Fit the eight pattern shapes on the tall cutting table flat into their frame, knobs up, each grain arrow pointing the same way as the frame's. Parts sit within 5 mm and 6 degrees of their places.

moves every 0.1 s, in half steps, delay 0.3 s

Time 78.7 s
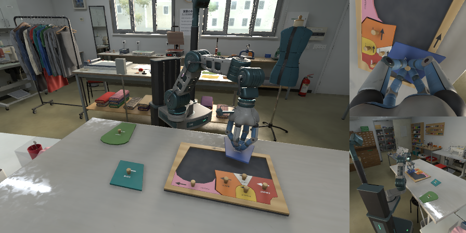C526 R568606400498599485561513578009t500485657i515500657m500514658r486500657e529538469

R513526490
R504518495
hold
R500502500498500499500
hold
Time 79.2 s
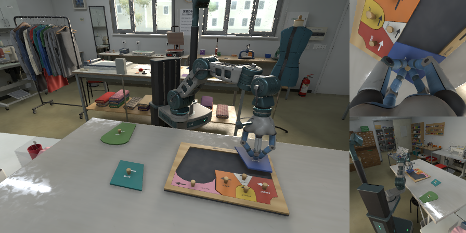C526 R581612395503599486542511590009t500485657i515500657m500514658r486500657e537544462

hold
hold
hold
hold
R501512498508498499500
R500524497516498499500
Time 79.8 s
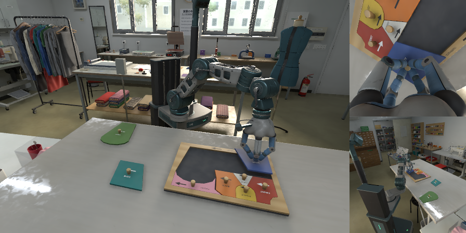C526 R581613394504599485542512590009t500485657i515500657m500514658r486500657e536544462

R498528496513498500500
R500520497
R502510497501500498500
R505504494
R507502490
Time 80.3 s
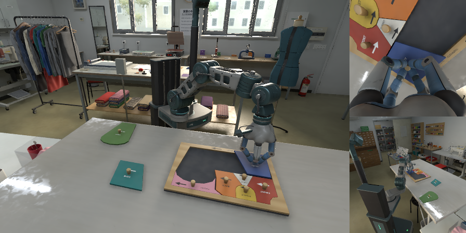C526 R581617394504600493540505591009t500485657i515500657m500514658r486500657e537547458

R506500492498500499500
R504502495496500499500
R504506498493500500500
R503508500492500501500
R503506500490500503500
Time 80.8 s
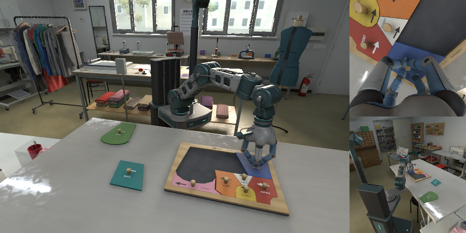C526 R582618393505600493541505591009t500485657i515500657m500514658r486500657e538549456

R503506500t500514493i479501487m499476486r523501486
R502504501
hold
hold
R503502500t500510495i484501491m499482490r518501490
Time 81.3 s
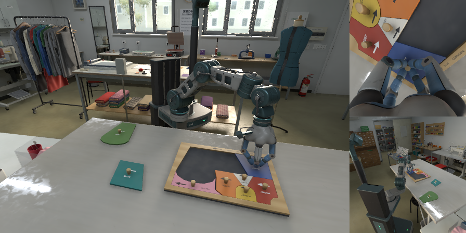C526 R582619393504599487541510591009t500485657i515500657m500514658r487500657e538547459

Rt500504498i494500497m500494497r506500497
R501498498t500499500i501500500m500501500r499500500
R501494498t500497500i503500500m500503500r497500500
R503488500t500495500i505500500m500505500r495500500
R500480500t500486500i514500500m500515499r485500500
R493466502497502498500t500489500i515500500m500513499r488500500
R482456504492506497500t500493500i508500500m500509499e473484523
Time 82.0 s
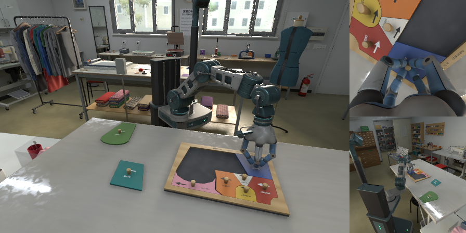C526 R582619393503599487541510591015t500483657i518500657m500517658r484500658e538547459

R455456507483514490500i501500500
R429464505473522485500
R403472503467530481500m500499500
R392482502465536479500
R384488502468538479500
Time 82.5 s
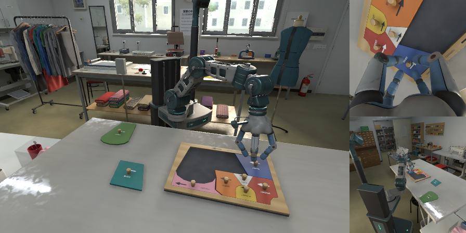C526 R578610393506598480545515588038t500472657i530500657m500529657r472500658e532543464

R381492499470540480500
R379496495475540484500
R379498495479538485500
R379498495485538487500
R379498495492540487500
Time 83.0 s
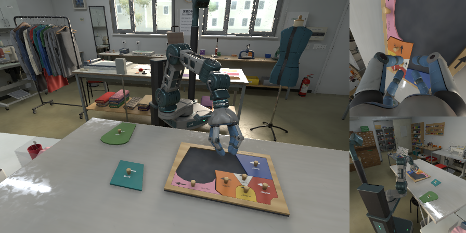C526 R547605392511584447576527559037t500472657i528500657m500528657r472500658e506532484

R380500494498540489500
R380500491503540490500
R380500491508540489500
R380500491515538486500
R377502491519538484500
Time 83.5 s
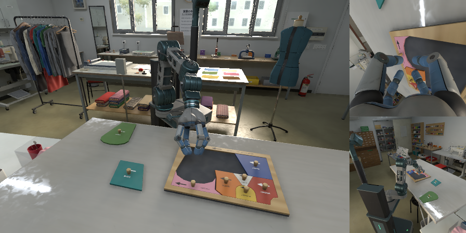C526 R515605391500579438594521526037t500472657i528500657m500528657r472500658e493529494

R380502491522540484500e469516467
R383502490526540482500
R388504490529536481500
R402506487527530480500
R418508489525526483500
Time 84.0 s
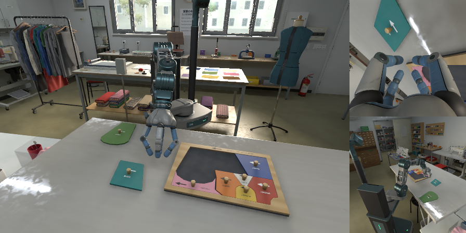C526 R484605389491588453600506493037t500472657i528500657m500528657r472500658e486531491

R436508492521522485500
R452512494516516489500
R469514495510510493500
R484514495505504496500
R495510496
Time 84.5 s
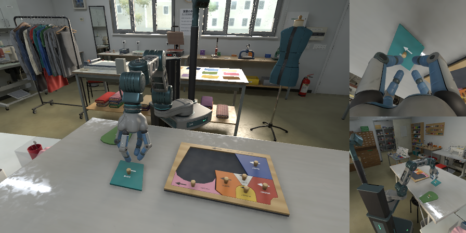C526 R462607387497597476595495468037t500472657i528500657m500528657r472500658e478538475

R500504500500500500500
hold
hold
R501500498
hold
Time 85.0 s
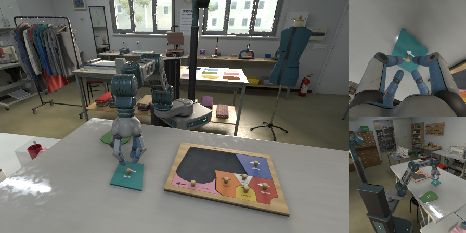C526 R458610387498598479594494465037t500472657i528500657m500528657r472500658e475542470

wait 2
R500520490t500505500i496500500m500496500r505500500
R500540483
R500548483t500505500i495500500m500496500r505500500
R500540493t500505500i495500500m500496500r506500500
R500528500t500505500i495500500m500496500r505500500
R499518502t500505500i495500500m500496500r505500500
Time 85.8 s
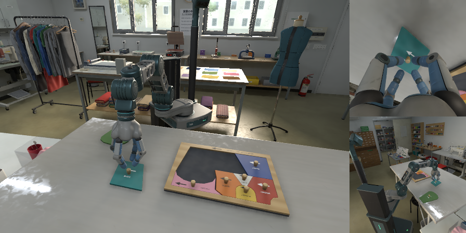C526 R459614385498598479594494465032t500475657i526500657m500526657r475500658e475543468

R500512500t500505500i495500500m500496500r506500500
R500508500t500505500i495500500m500496500r506500500
Rt500505500i495500500m500496500r506500500
Rt500505500i495500500m500496500r506500500
Rt500500499i501500500m500496500r501500499
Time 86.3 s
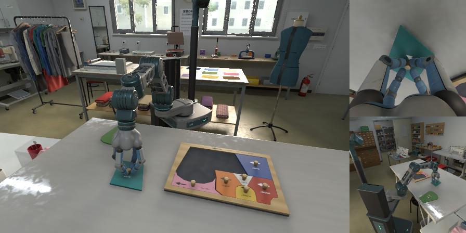C526 R458621384498598479594494466019t500482657i519500657m500520657r482500658e475545467

Rt500502499i498500499m500499499r504500498
Rt500508496i489500494m500491495r512500493
R500502500t500513494i481500490m500483491r520500489
Rt500516491i476500486m500478487r525500485
hold
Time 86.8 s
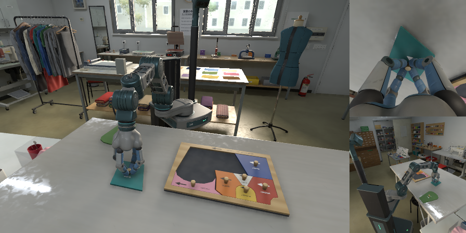C526 R459621384498598479594494466013t500485658i517500658m500517658r485500658e475545467

hold
R502482504t500514492
R508462509
R531446515
R557444520
R586452521503500500500e534476528
R607464524
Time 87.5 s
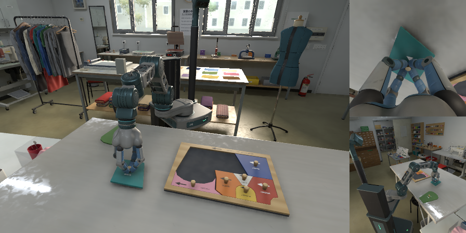C526 R459618385498598479594494465009t500487657i515500657m500515657r486500658e475544468

R616476521503500500500
R622484520503500500500
R623488519
R622490520504500498500
R622492520
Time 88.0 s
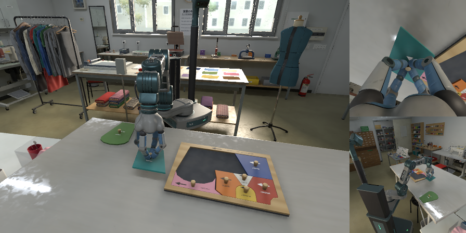C526 R481607390499598480594494465009t500487657i515500657m500515657r486500658e485537475

R623496519503500500500
R623498519503500500500
R621500518
R617502517503500500500e551508488
R613504516503500500500e551512485
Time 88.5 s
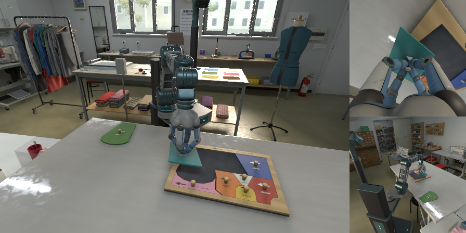C526 R513605395499598482594494465009t500487657i515500657m500515657r486500658e498534477

R601508515503498500500
R587512510
R565522506501500498500
R543528502
R521528498
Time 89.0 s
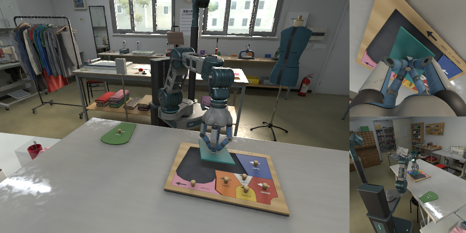C526 R543606400499599484594495465009t500487657i515500657m500515657r486500658e512535474

R508522499
R503512500
hold
hold
hold
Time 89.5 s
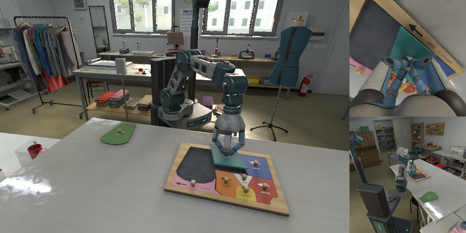C526 R553612400500599485594495465009t500487657i515500657m500515657r486500658e517537471

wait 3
R498514499504500501500
R498526499509502502500
R498528499
R500520500
R502508497
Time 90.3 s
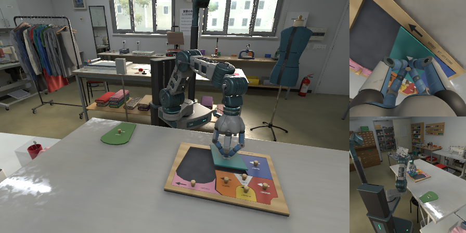C526 R553614400500599486594495465009t500487657i515500657m500515657r486500658e518538470

R506502492
R508500489
R507500490
R504502495497500500500
R502506497493500500500
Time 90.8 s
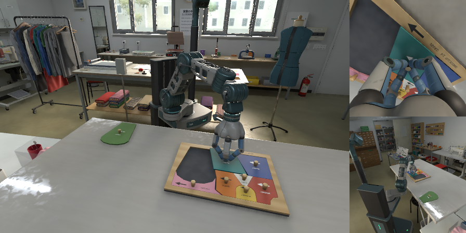C526 R554618399499599489593497464009t500487657i515500657m500515657r486500658e519539468

R503506500490500500500
R501506498490500503500
R501506498
R501504498497500500500
hold
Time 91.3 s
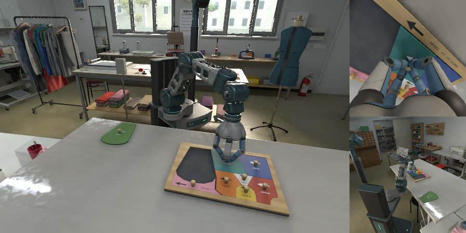C526 R555619399499599486593496464009t500487657i515500657m500515656r487500658e520539468

hold
R501500498t500511494i483500490m501484491r517500490
R501498498t500504498i494500497m500495497r506500497
R501496498t500499500i501500500m500501500r499500500
R501492498t500497500i503500500m500503500r497500500
R501486498t500495500i505500500m500505500r495500500
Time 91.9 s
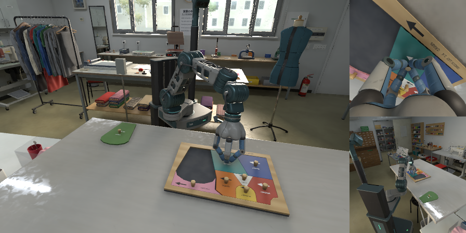C526 R555619399498599483593496464010t500487657i516500657m500515656r486500658e520539469

R500480500t500486499i513500499m500514500r485500499
R492466507497500500500t500485500m500510501r487500500
R483456517492500497500t500491500i507500500r491500500
R453454533482500494500
R421462546472502491500t500501500
